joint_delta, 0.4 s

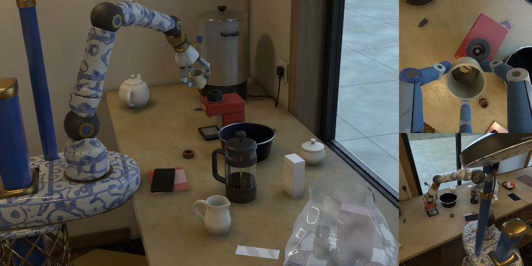R joints -13 15 27 98 -15 40 133, 508 319 250, 40 26 -88, 12 -97 -23, 53, tips 0 -34 146, 30 17 146, -29 17 146. Torso joints 580. Base. Camera 75 -1604 877, 20 89 -40, 97 -23 -4

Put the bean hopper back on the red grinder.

R477629477305482643476485t500509497i490493497m512494496 B500500500
